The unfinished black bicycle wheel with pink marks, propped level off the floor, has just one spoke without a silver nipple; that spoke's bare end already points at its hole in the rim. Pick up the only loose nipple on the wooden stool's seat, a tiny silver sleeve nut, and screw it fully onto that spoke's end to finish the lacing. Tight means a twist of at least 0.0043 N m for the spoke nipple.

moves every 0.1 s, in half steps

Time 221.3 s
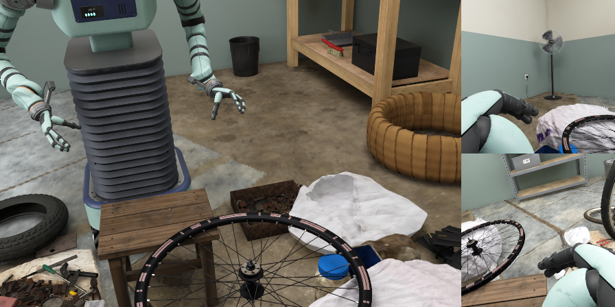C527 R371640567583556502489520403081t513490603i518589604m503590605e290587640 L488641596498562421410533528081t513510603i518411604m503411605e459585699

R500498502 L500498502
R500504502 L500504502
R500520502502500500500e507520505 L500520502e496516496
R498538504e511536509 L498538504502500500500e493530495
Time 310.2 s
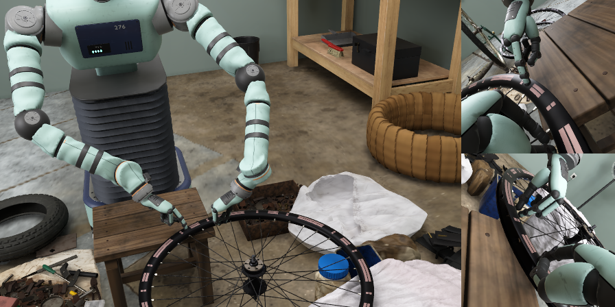C527 R442701528510599495588489453000t528565579i524592602m505534554e355618544 L480701532492598518588499547000t513469604i513452606m505463563e507609587

Ri500496501 L481498496
L481496494
L479498494
L479498494i499494502
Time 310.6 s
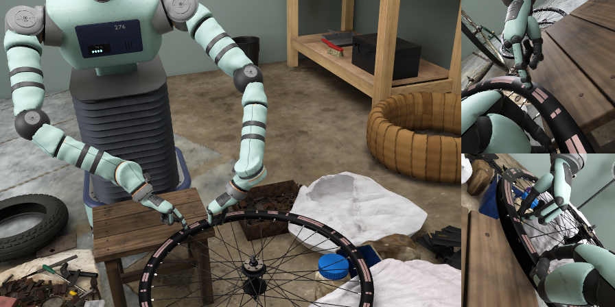C527 R442701528510599495588489453000t528565579i524592602m505534554e355618545 L477701531492598518588499547000t513469604i514456605m505463563e506609585

L481498494
L483494496i500499500
L492486497t500499500
L502480500
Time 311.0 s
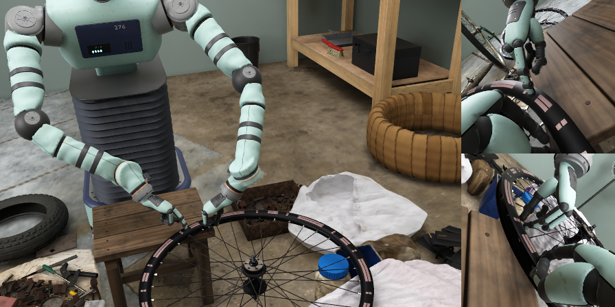C527 R442701528510599495588489453000t528565579i524592602m505534554e355618544 L474700530492598518588498547001t512471605i513452605m505463563e505609585

Ri499497502 L527484511t501497500e515488506
L549494523t500499500e516494512
L536506518
Ri499498501 L511514507
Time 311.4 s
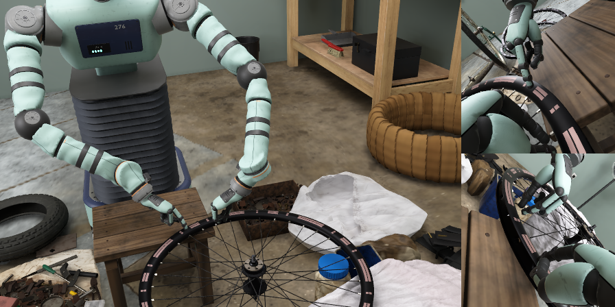C527 R442701528510599495588489453000t528565579i524593602m505534554e355618545 L481699532492598518588499547000t513469605i514452605m505463563e508607587

L492510499
L483502496
L481498496
L481496496
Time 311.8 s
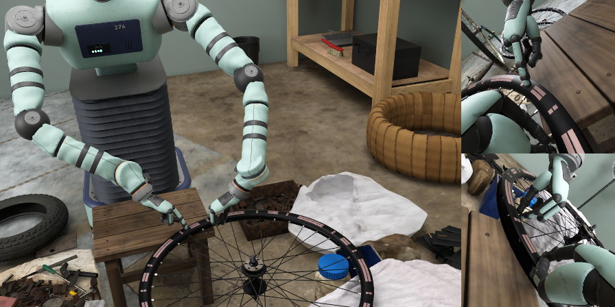C527 R442701528510599495588489453000t528565579i524593602m505534554e355618545 L479701532492598518588499547000t513469605i514455604m505463563e506609586

Ri500497501 L481498494
L479498494i499495502
L481498494i499495502
Ri500497501 L483494494
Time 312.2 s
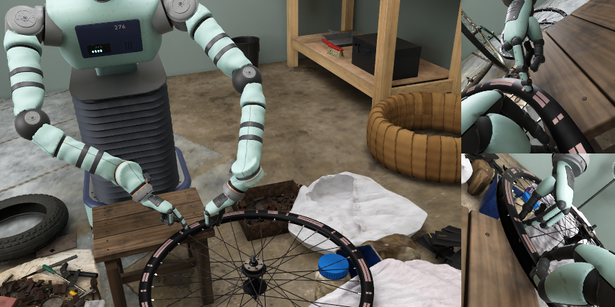C527 R442701528510599495588489453000t528565579i524593602m505534554e355618545 L475701530492598518588498547000t512470605i513452606m505463563e505609585

L490486497i500501500
L502480502
Ri500496501 L527484511t501498499
L549492521
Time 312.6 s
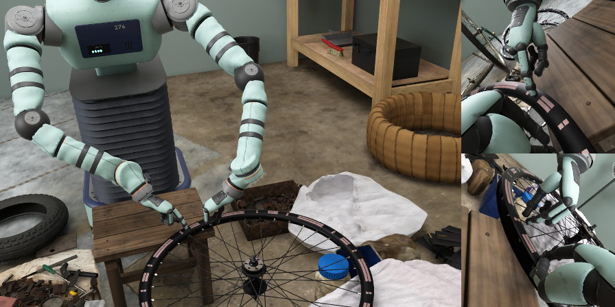C527 R442701528510599495588489453000t528565579i524593602m505534554e355618545 L476699530492598518588498547000t512469605i513452606m505463563e507608586

Ri500495501 L536496516
hold
hold
Ri500494502
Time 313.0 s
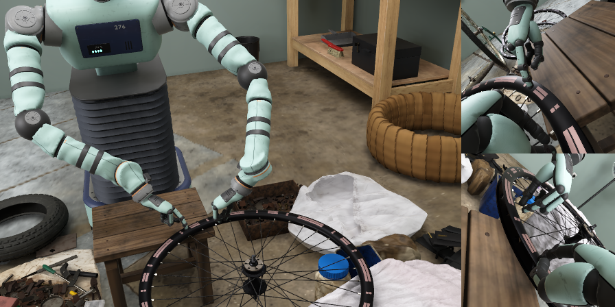C527 R442701528509599495588489453000t528565579i524593601m505534554e356618545 L481699532492598518588499547000t513469604i513453606m505463563e509607588

L498498502500498500500
L498504504498490504500
L501508506497482506500
L499510508498486504500
